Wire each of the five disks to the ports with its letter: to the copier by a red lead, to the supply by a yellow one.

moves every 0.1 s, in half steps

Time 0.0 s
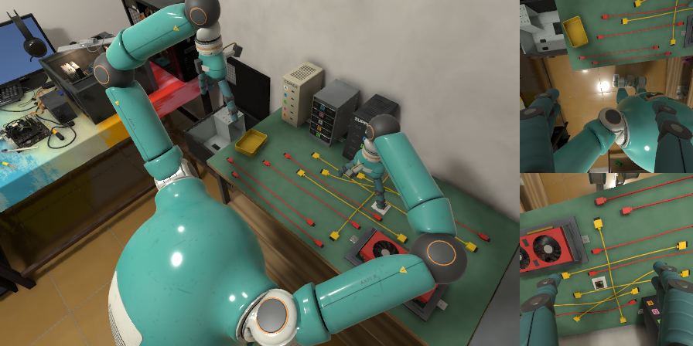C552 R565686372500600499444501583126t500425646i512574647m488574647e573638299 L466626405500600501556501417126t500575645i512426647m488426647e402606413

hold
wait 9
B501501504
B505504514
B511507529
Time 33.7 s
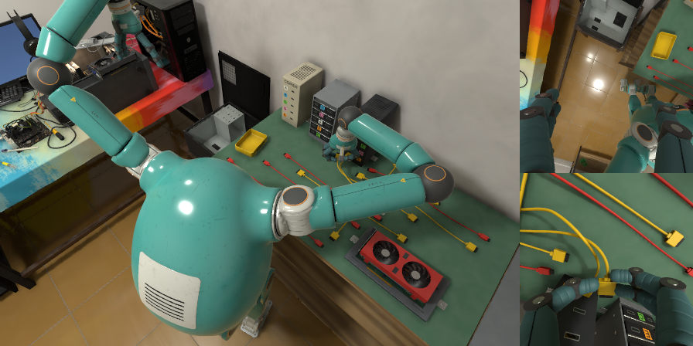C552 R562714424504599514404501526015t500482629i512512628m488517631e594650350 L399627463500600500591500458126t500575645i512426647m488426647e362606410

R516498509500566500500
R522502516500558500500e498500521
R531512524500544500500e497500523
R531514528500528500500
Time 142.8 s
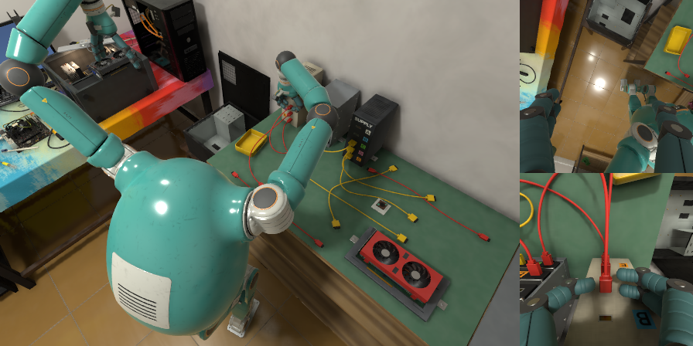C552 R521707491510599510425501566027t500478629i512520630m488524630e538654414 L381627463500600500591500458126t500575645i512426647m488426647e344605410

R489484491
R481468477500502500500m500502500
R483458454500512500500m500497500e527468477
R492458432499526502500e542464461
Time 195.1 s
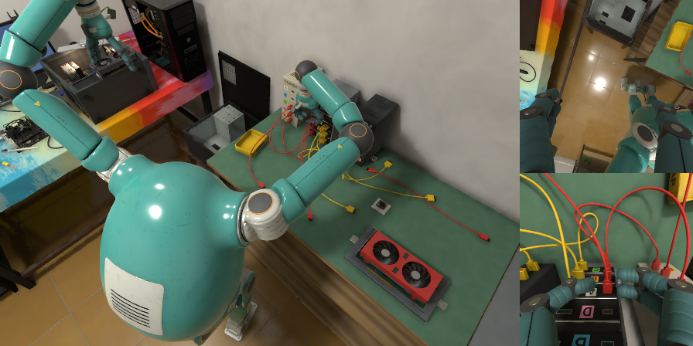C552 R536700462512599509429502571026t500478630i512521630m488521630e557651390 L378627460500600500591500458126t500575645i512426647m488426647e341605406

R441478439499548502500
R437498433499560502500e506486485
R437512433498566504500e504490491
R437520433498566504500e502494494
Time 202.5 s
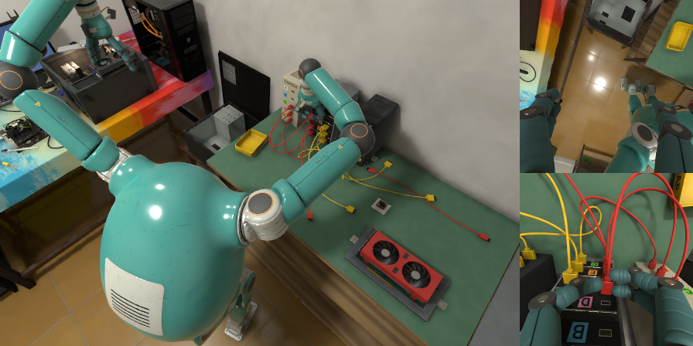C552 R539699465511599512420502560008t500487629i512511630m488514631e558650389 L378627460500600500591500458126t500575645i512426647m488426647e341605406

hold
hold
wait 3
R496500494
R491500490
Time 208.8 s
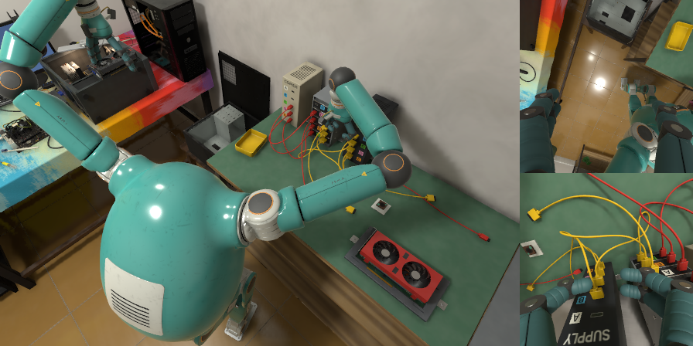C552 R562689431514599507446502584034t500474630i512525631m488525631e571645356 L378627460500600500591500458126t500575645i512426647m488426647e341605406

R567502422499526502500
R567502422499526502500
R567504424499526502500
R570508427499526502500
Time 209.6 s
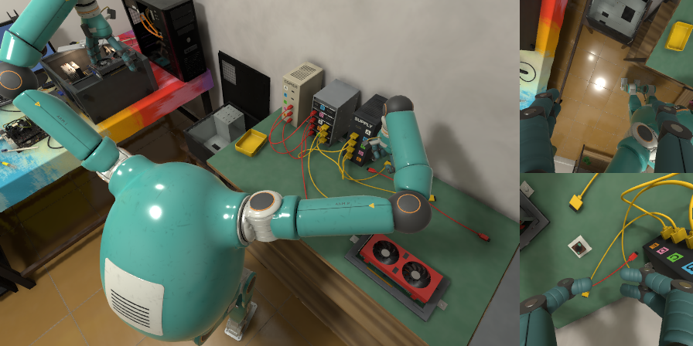C552 R594695401513599501482501598034t500474630i512525631m488525631e571646328 L378627460500600500591500458126t500575645i512426647m488426647e341605406

R589546479500520500500
R588548481500520500500
R588550481500520500500
R588552481500518500500
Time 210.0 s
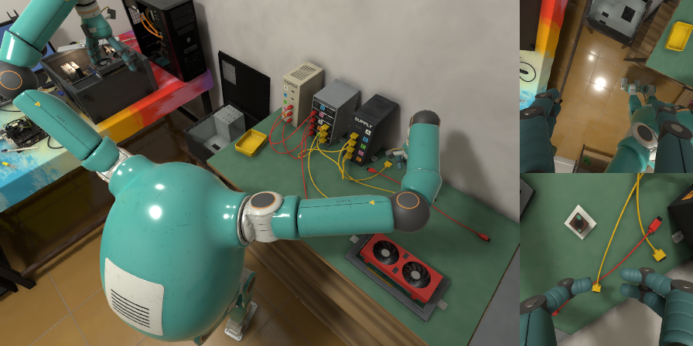C552 R614706397512599499497501600034t500474630i512525631m488525631e573649331 L378627460500600500591500458126t500575645i512426647m488426647e341605406

R588550482501518498500e507514535
R588550482501518498500
R583546483501518498500
R572548483500516500500
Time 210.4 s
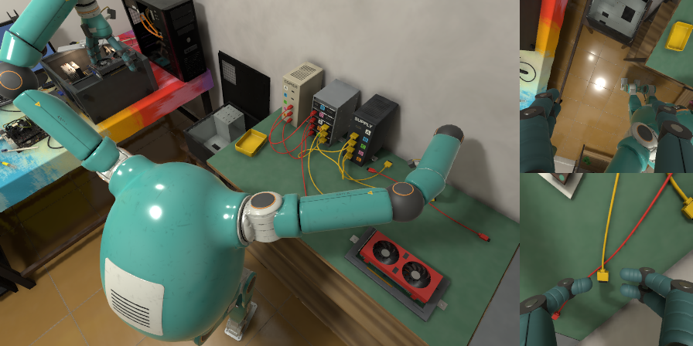C552 R633717392512599498511501599034t500474630i512525631m488525631e574654341 L378627460500600500591500458126t500575645i512426647m488426647e341606406

R555544488500512500500
R528538495501506498500
R507528499
R500512500
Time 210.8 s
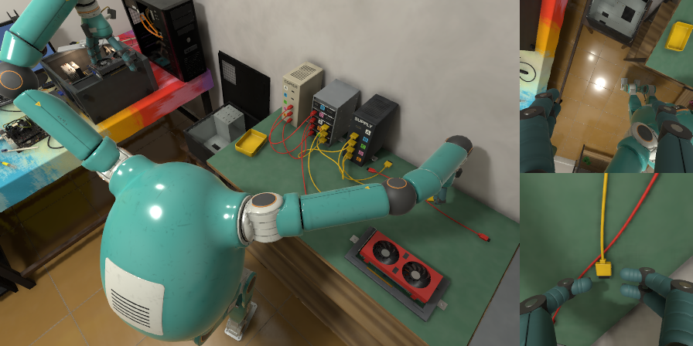C552 R641726391511599498516501599034t500474630i512525631m488525631e575660347 L378627460500600500591500458126t500575645i512426647m488426647e341606406

hold
hold
R494512500504498500500
R487522499507496499500
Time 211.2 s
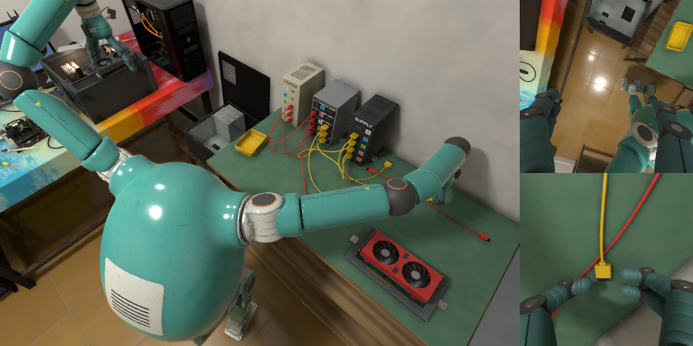C552 R641726391512599498516500599034t500474630i512525631m488525631e575660346 L378627460500600500591500458126t500575645i512426647m488426647e341606406

R490524498505498498500
R495520502504498500500
R500512511502486501500
R502504520500472500500
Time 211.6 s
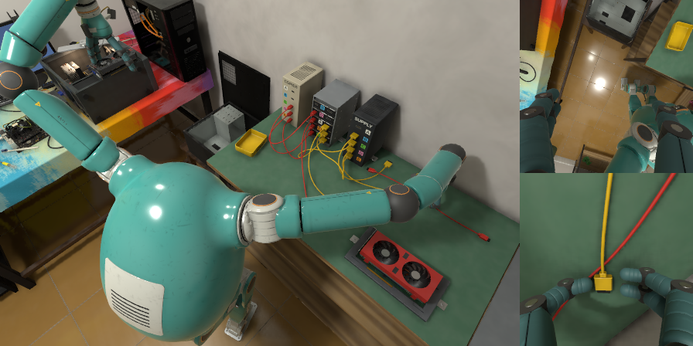C552 R639731392512599503510496599034t500474630i512525631m488525631e575660343 L378627460500600500591500458126t500575645i512426647m488426647e341606406

R501502524500468500500
R501500524500470500500
R502500516500480500500
hold
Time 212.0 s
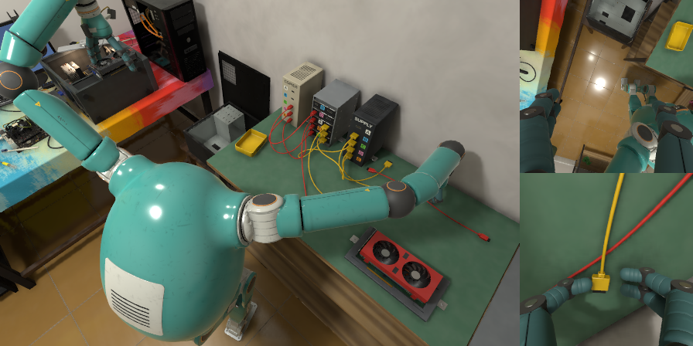C552 R639731396511599505489496599034t500474630i512525631m488525631e575662347 L378627460500600500591500458126t500575645i512426647m488426647e341606406

hold
hold
R502504496496520498500
R502508494492538499500
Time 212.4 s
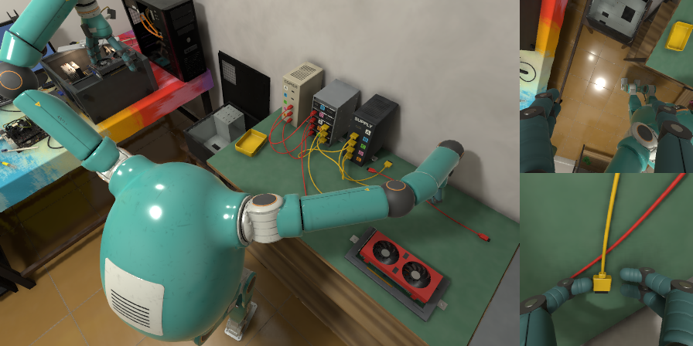C552 R639732396512599502499498600034t500474630i512525631m488525631e575662347 L378627460500600500591500458126t500575645i512426647m488426647e341606406

R501512498494528500500
R500512500t500506500i500496500m500496500
R501508498t500514500i500489501m500488500
R501508498m500488500
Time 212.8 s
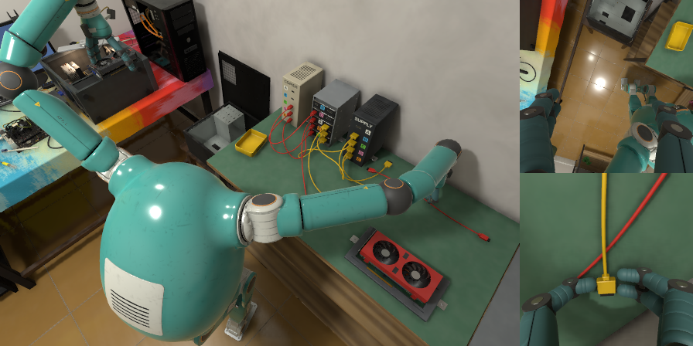C552 R639733396513599500508500600020t500481630i512519630m488519631e575663350 L378627460500600500591500458126t500575645i512426647m488426647e341605406

Rt500509500i500489501m500489500
R500508500t500501497i500499499m500496497
Rt500507494i500496497m500490494
Rt500512492i500493495m500486492
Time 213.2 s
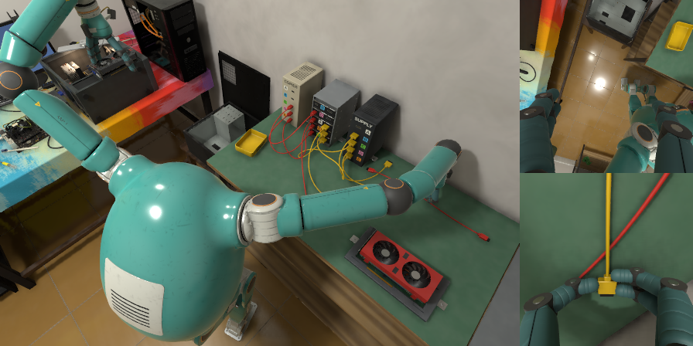C552 R639733396513599499507500600016t500483628i512513628m488518631e575663350 L378627460500600500591500458126t500575645i512426647m488426647e341606406

Ri500493497m500487494
hold
hold
R500498500500500500500
R500490500
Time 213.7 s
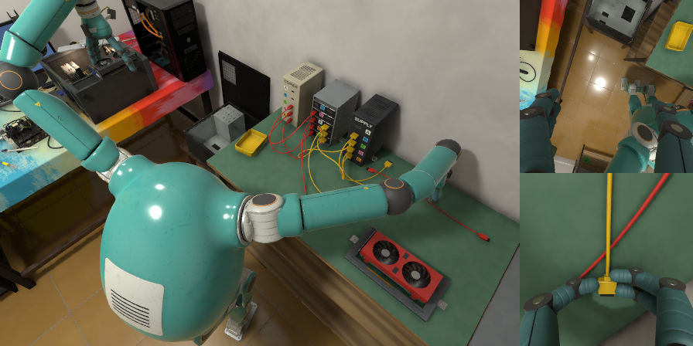C552 R639733396513599499508500600015t500483629i512512628m488518631e575663350 L378627460500600500591500458126t500575645i512426647m488426647e341606406

R501474498501500498500t500510494i500495498m500487495
R496456498t500508496i500497499m500489496
R478438502500496500500
R458426506500492500500e498452464
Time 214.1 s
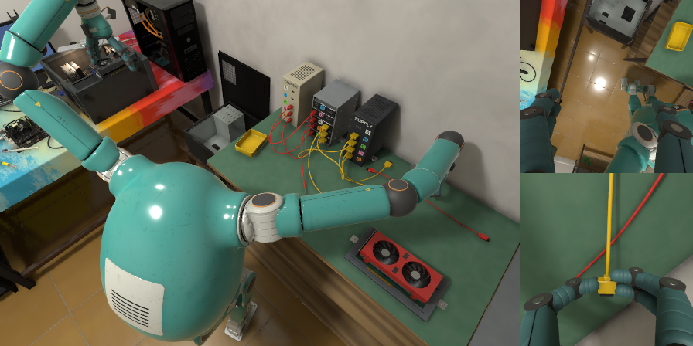C552 R636722396513599499506500600015t500483629i512512629m488518631e575659346 L378627460500600500591500458126t500575645i512426647m488426647e341606406

R437428511500486500500
R419438512500484500500
R413444511498482499500t500509495i500496498
R412446513498482499500t500510494i500495498m500488495
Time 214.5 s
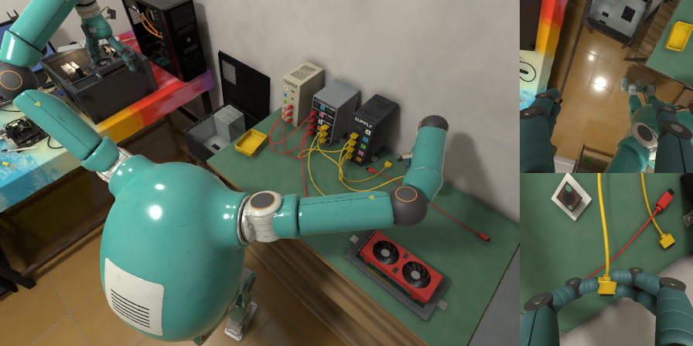C552 R621710398515599500495500600015t500483629i512512629m488518631e573650334 L378627460500600500591501458126t500575645i512426647m488426647e341605406

R410448514500482500500t500512493i500494497m500487494
R410450514500480500500
R410452514500480500500i500494497
R408456518500480500500
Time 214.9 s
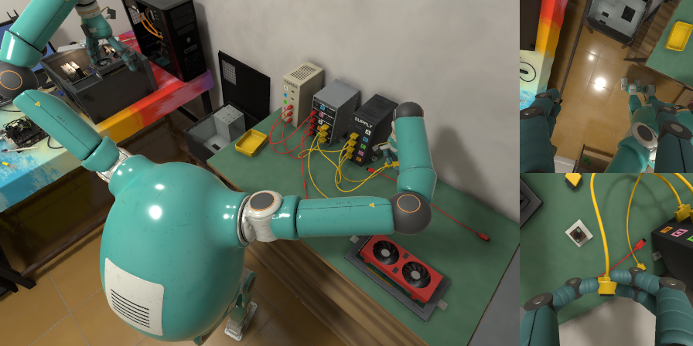C552 R601698401516599503480500598015t500483629i512512629m488518631e571646328 L378627460500600500591500458126t500575645i512426647m488426647e341605406

R408460524500480500500
R410464534499478502500
R416472551499476502500t500511494i500495498m500488495
R425484566500474500500t500509495i500496498m500489495e506498559
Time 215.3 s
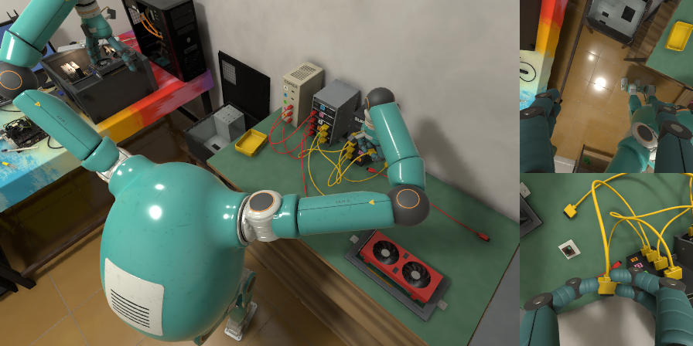C552 R579690411515599506462500592015t500483629i512512629m488518631e572645332 L378627459500600500591501458126t500575645i512426647m488426647e341605406

R428494574501474498500i500497499m500490496e504498569
R427498576501474498500e501500574
R427500576501474498500e497502579
R430502575500474500500e493502579
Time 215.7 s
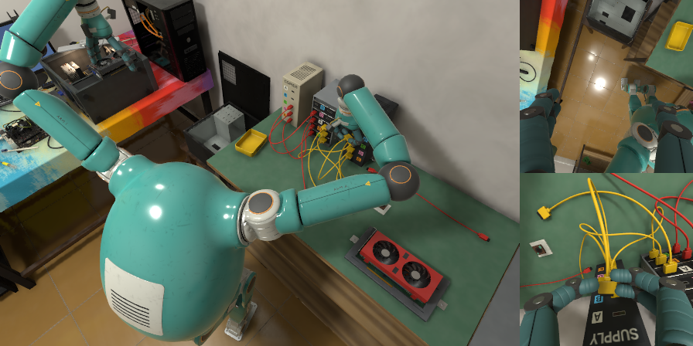C552 R563690428515598509444501583015t500483629i512512629m488518631e572645349 L378627460500600500591501458126t500575645i512426647m488426647e341605406

R430502575500474500500
R430502575503474499500
R430510573503474499500
R440520570503476499500
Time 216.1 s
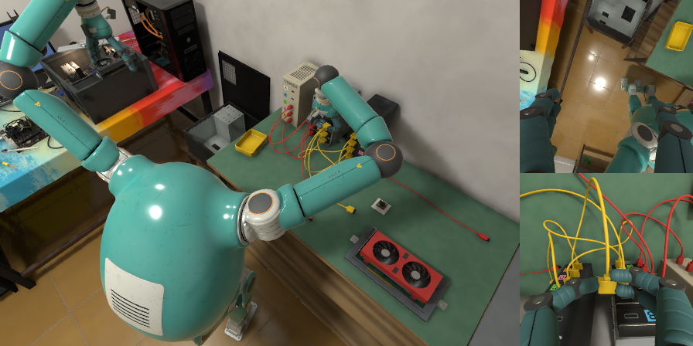C552 R548691444514598513429501570015t500483629i512512629m488518631e568646367 L378627460500600500591501458126t500575645i512426647m488426647e341605406

R473538560501484498500
R505548545500492500500
R522534531e496512514
R523514523e496502509
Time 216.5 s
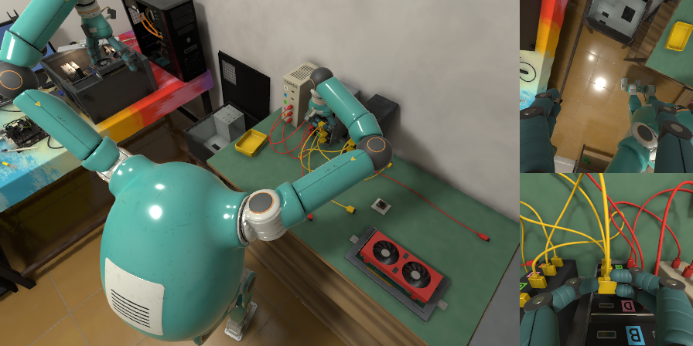C552 R548699453513598513425501566015t500483629i512512629m488518631e566650375 L378627460500600500591501458126t500575645i512426647m488426647e341605406

R514502512
hold
hold
R500500500
R502500501
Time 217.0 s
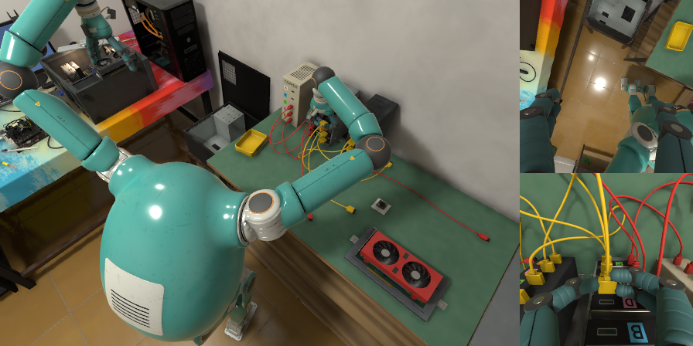C552 R550699454513598514425501566015t500483629i512512629m488518631e565650376 L378627460500600500591500458126t500575645i512426647m488426647e341605406

R505498504503500499500
R508496508504498500500
R510498508
R508500508
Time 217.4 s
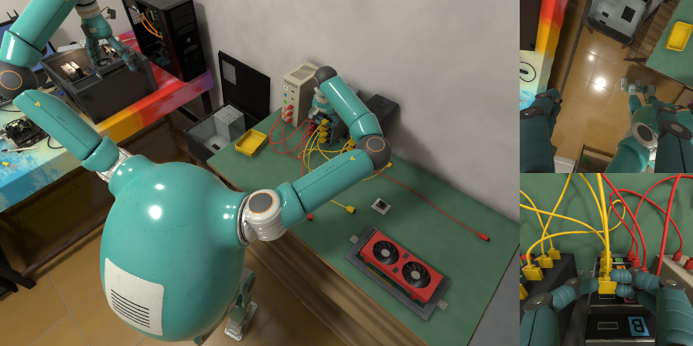C552 R551699456513598516424500565015t500483629i512512629m488518631e565650376 L378627460500600500591500458126t500575645i512426647m488426647e341605406

R506500507
R506500507
R508500508
R510500508i500495497m500489495
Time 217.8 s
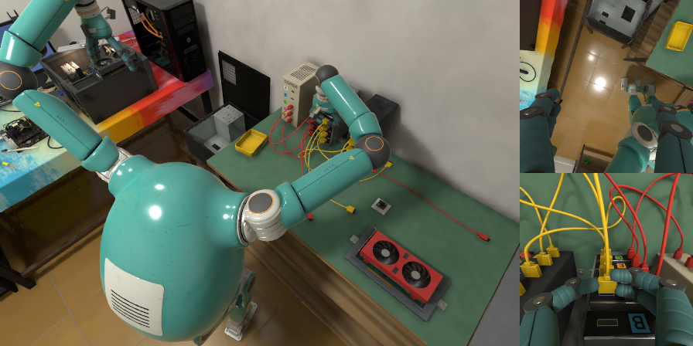C552 R552699457513598515424500565015t500483629i512512629m488518631e565651377 L378627459500600500591500458126t500575645i512426647m488426647e341605406

R508500508t500510495m500488495
Rt500511494i500494496m500487494
Rt500512494
Rt500512493i500494497
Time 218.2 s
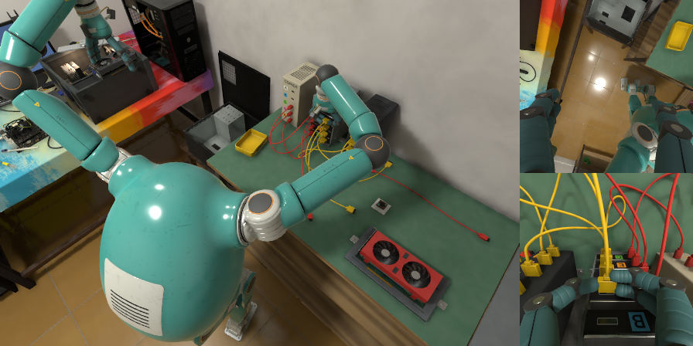C552 R552698457513598515424500565015t500483629i512512628m488518631e565651377 L378626459500600501591500458126t500575645i512426647m488426647e341605406

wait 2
R506502507
R509502510
R513502516
R516502518
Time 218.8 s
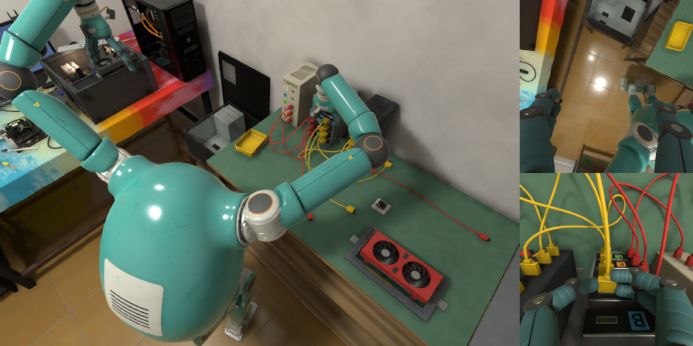C552 R553698458513598515424500565015t500482629i512512628m488517631e565651378 L378626459500600501591500458126t500575645i512426647m488426647e341605406

R518502518
R520502519
R520502519
R520502519
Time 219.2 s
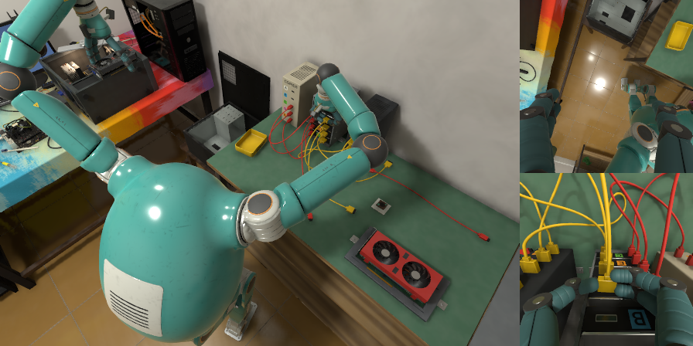C552 R553698459513598515424500564015t500482629i512512628m488517631e564651379 L378626459500600501591500458126t500575645i512426647m488426647e341605406

hold
R515502515
R511502511
R507502505
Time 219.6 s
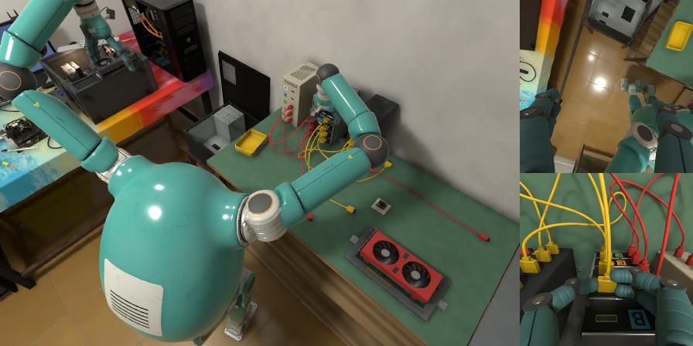C552 R553698458514598515424500565015t500482629i512512628m488517631e564651378 L378626459500600501591500458126t500575645i512426647m488426647e341605406

R502502501
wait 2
R501500503
hold
Rt500510495i500495499m500490496
Rt500503499i500498500m500496499
Rt500499500i500501500m500501500
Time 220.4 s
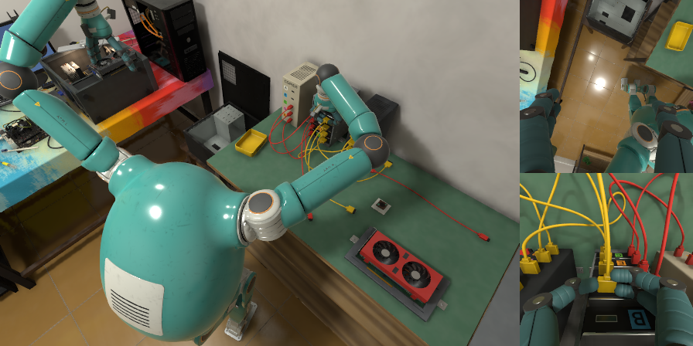C552 R553698458513598516424500565016t500482630i512513629m488517632e565651378 L378627459500600500591500458126t500575645i512426647m488426647e341605406

R502502501t500498500i500502500m500502500
Rt500497500i500504500m500503500
Rt500496500i500504500m500504500
Rt500494500i500509501m500506500
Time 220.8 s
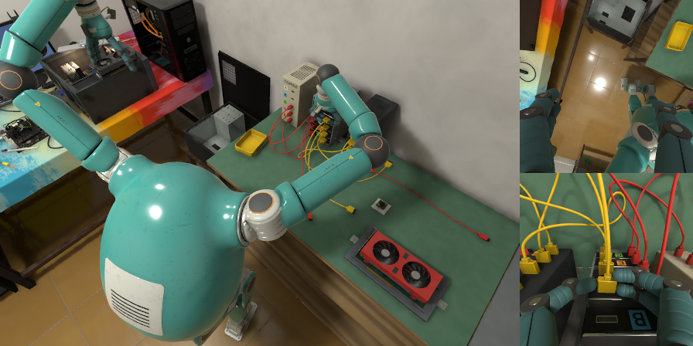C552 R553699458513598516424500565023t500478630i512516629m488520631e565651378 L378627460500600500591500458126t500575645i512426647m488426647e341605406

Rt500496500i500510501m500506499
Rt500498500i500506501m500505499
Ri500502501m500504499
hold
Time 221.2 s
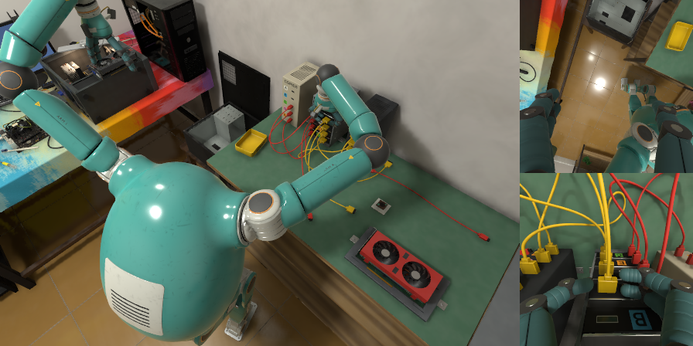C552 R553699458513598516424500565032t500475629i512524630m488526630e565651378 L378627460500600500591500458126t500575645i512426647m488426647e341605406

R496500498
R493500495t500506500i500497500m500498500
Rt500513500i500489501m500489501
Ri500489501
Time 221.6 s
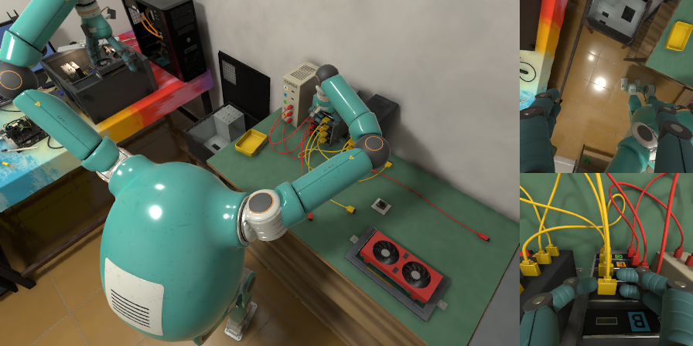C552 R553699458513598516424500565020t500482630i512518631m488521631e565651377 L378627460500600500591500458126t500575645i512426647m488426647e341605406

Rt500505500i500490500m500488500
Rt500494499m500500499
Rt500500497i500498498m500496497
Rt500507494i500496496m500493495
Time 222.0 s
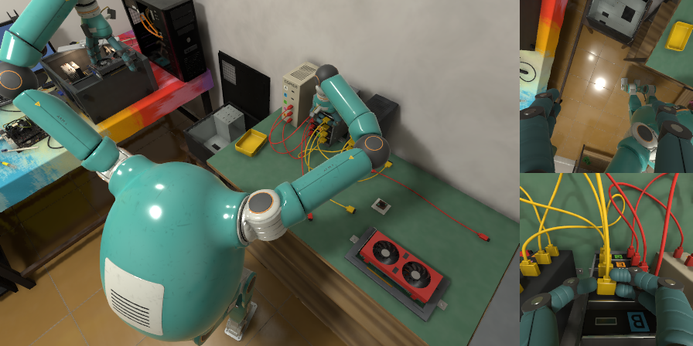C552 R552699458513598516424500565017t500481629i512512630m488518630e565651377 L378627460500600500591500458126t500575645i512426647m488426647e341605406

Rt500510494i500496496m500492496
Rt500508496i500494497m500491497
hold
Ri500494498
Rt500508496i500494497
Rt500509496m500491497
hold
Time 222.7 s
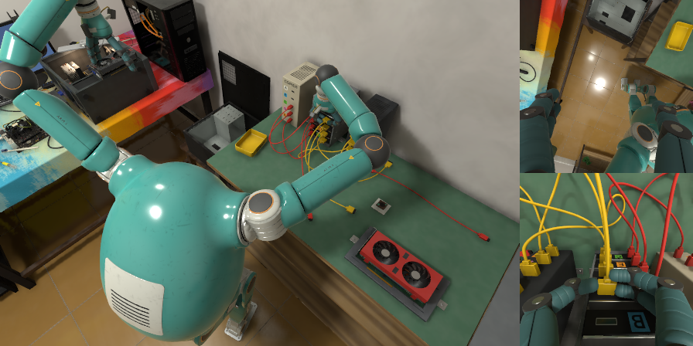C552 R553699458513598516424500565015t500482629i512511630m488517631e565651377 L378627460500600500591500458126t500575645i512426647m488426647e341605406

R503500503
R508500508
R511500511t500510495i500493497m500490496
R514500512t500511494i500492496m500489495
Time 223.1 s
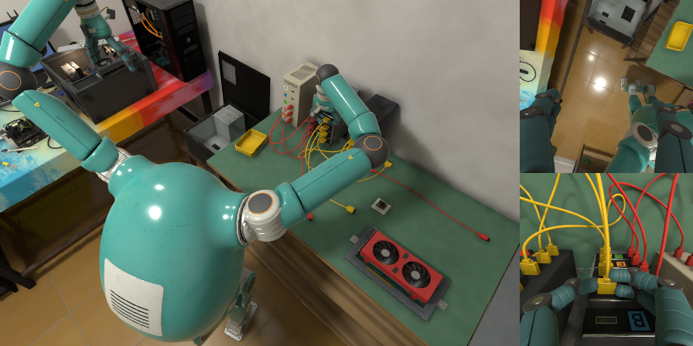C552 R553698458513598515424500565015t500482629i512511630m488517631e565651378 L378626459500600501591500458126t500575645i512426647m488426647e341605406

R515500515t500512494i500491496m500488495
R517500516t500513493i500490495
hold
R515502515
R511502511
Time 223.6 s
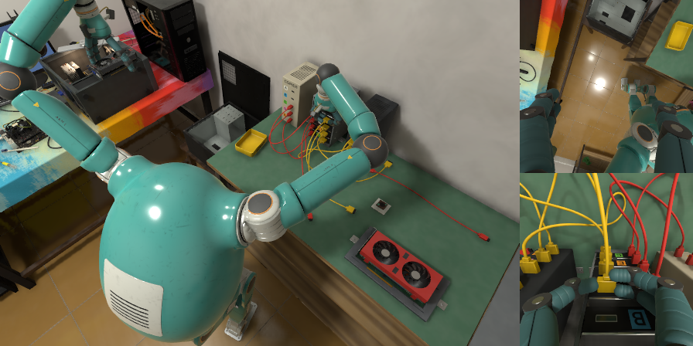C552 R553698459513598515424500565015t500482629i512511630m488517631e564651379 L378626459500600501591500458126t500575645i512426647m488426647e341605406

R507502505
R502502501
R497502497
hold
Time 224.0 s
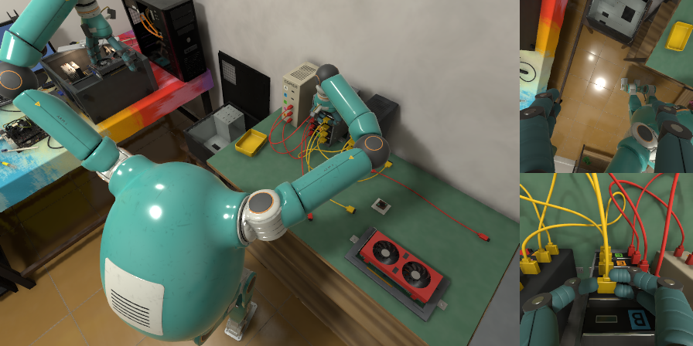C552 R553698458514598516424500565015t500482629i512511630m488517631e565651378 L378627460500600500591500458126t500575645i512426647m488426647e341605406

hold
R498500499
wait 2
Rt500508495i500496497m500493496
Rt500499499i500506500m500501499
Rt500492502i500513501m500507500
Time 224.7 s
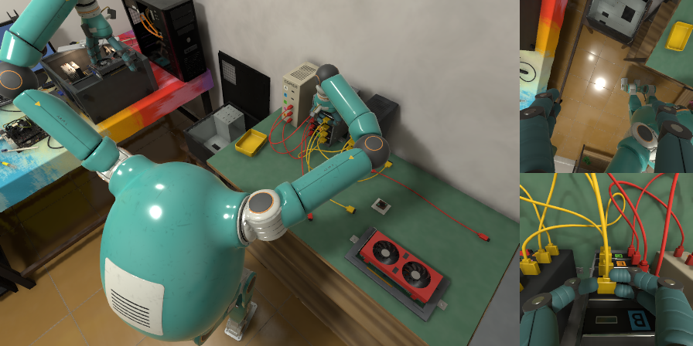C552 R553699458513598516424500565016t500482629i512512630m488517631e565651378 L378627460500600500591500458126t500575645i512426647m488426647e341605406

R499500497t500491502i500514501m500508500
Rt500492500m500508500
Rt500497499i500505500m500504500
Rt500500499i500501500m500501500
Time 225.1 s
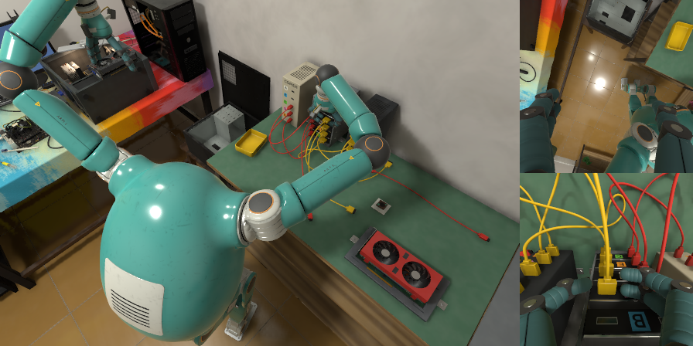C552 R553699458513598516424500565035t500473629i512525631m488526631e565651377 L378627460500600500591500458126t500575645i512426647m488426647e341605406

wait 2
R498498499
R490484492
R481468477500502500500e502478486
R480458455500512500500
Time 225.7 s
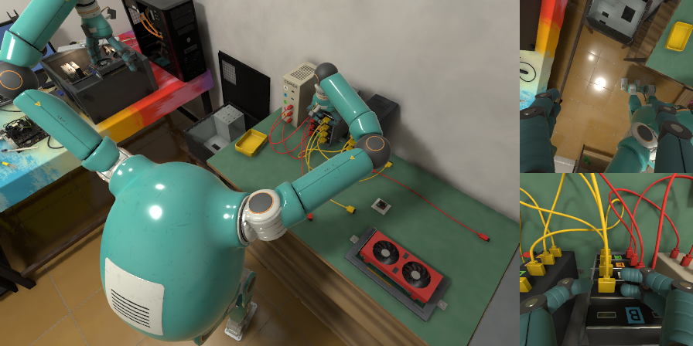C552 R551695456513598516425500566034t500474630i512525630m488525631e565649376 L378627460500600500591500458126t500575645i512426647m488426647e341606407

R486456436497524501500
R502470418497538503500
R516490409498550504500
R525502404498556504500
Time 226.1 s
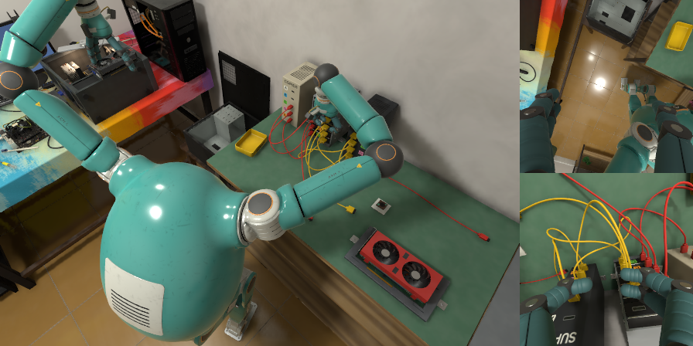C552 R551689438516598511445500584034t500474630i512525630m488525631e569645364 L378627460500600500591500458126t500575645i512426647m488426647e341606407

R527504405496558505500
R527504405496558505500
R527506405498556504500
R526518407498556504500
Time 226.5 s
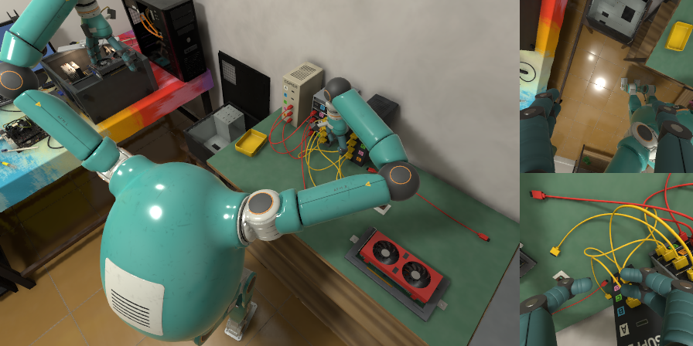C552 R557690417516599502486500599034t500474630i512525630m488525631e572645346 L378627460500600500591500458126t500575645i512426647m488426647e341606407

R524530411498556504500
R525540415498552504500
R524546417500550504500
R523552419501548503500
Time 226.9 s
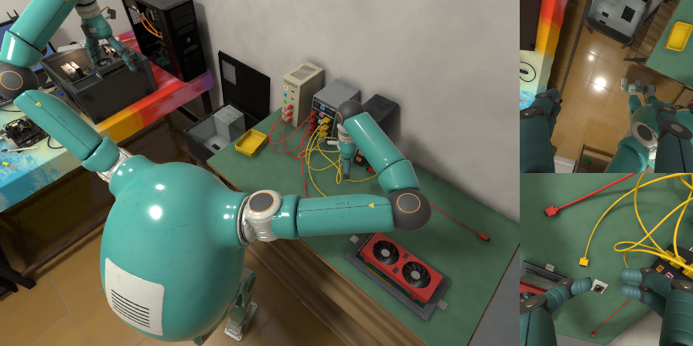C552 R562698397513599496527500596034t500474630i512525630m488525631e571645327 L378627460500600500591500458126t500575645i512426647m488426647e341606407

R522556420501546503500
R519566434501540503500
R516576450499532502500
R510578472499518502500
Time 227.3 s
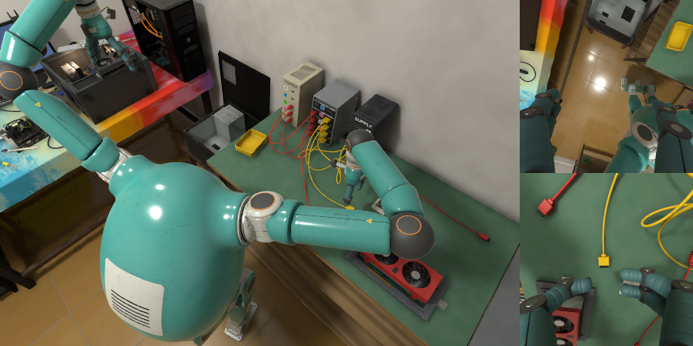C552 R566710383511599494553500585034t500474630i512525630m488525631e566643313 L378627459500600500591500458126t500575645i512426647m488426647e341606406

R504572491
R501556498
R500536500
R500518500
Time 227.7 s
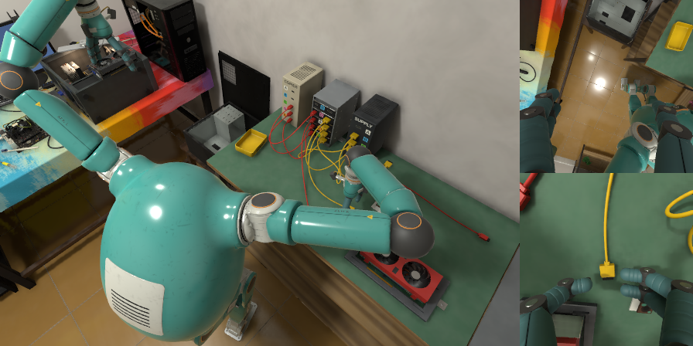C552 R567725381509599493557501582034t500474630i512525630m488525631e567644314 L378627460500600500591500458126t500575645i512426647m488426647e341606407

hold
hold
hold
R497514503501498498500
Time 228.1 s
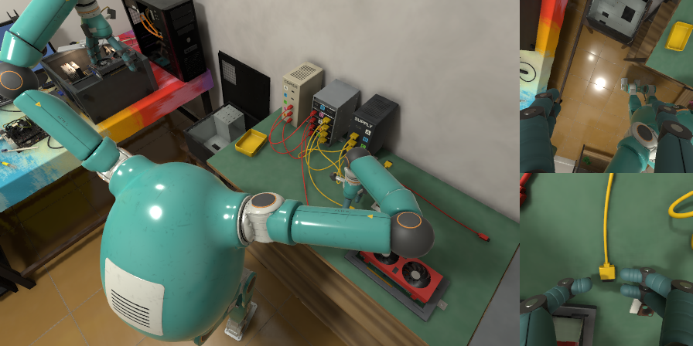C552 R567726381510599493557500582034t500474630i512525630m488525631e567644314 L378627460500600500591500458126t500575645i512426647m488426647e341606406

R496528505501494498500
R497530503
R497526501
R500520500
